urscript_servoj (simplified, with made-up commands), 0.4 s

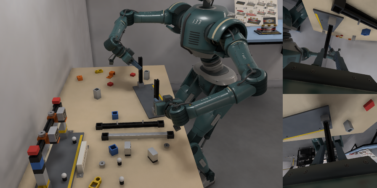R joints 90 31 -104 87 -49 98 62, 361 -122 148, -70 9 -71, -14 -99 0, 34. L joints 61 68 -81 82 -21 80 73, 417 262 150, -14 -96 -26, 99 -14 -1, 34. Torso joints 352. Base. Camera 863 1089 734, -34 -79 -51, -92 40 -1
right: servoj([1.5765, 0.5408, -1.8065, 1.5162, -0.8607, 1.7167, 1.0784])
right: rq_move(176)
left: servoj([1.0583, 1.1934, -1.4055, 1.4300, -0.3603, 1.3917, 1.2773])
left: rq_move(176)
set_torso([0.352])
set_base([0.000, 0.000, 0.0000])

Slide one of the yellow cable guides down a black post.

right: servoj([1.6092, 0.4379, -1.8407, 1.2817, -0.9340, 1.9146, 0.7760])
left: servoj([1.0570, 1.1920, -1.4060, 1.4279, -0.3603, 1.3919, 1.2754])
